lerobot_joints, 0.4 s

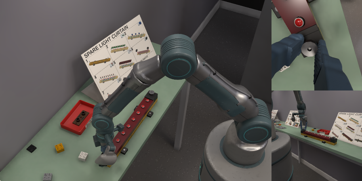R joints -23 39 106 -1 35 -21, 525 206 65, -1 -1 -100, -70 71 0, 24. Torso joints 245. Base. Camera 75 899 1276, 30 -64 -71, -91 -42 0
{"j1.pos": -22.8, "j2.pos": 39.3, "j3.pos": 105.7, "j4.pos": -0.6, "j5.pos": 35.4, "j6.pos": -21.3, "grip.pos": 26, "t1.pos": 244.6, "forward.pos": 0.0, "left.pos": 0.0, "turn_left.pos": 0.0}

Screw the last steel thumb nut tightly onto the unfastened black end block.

{"j1.pos": -22.8, "j2.pos": 40.1, "j3.pos": 103.8, "j4.pos": -0.8, "j5.pos": 36.1, "j6.pos": 32.0, "grip.pos": 0, "t1.pos": 244.7, "forward.pos": 0.0, "left.pos": -0.1, "turn_left.pos": 0.0}
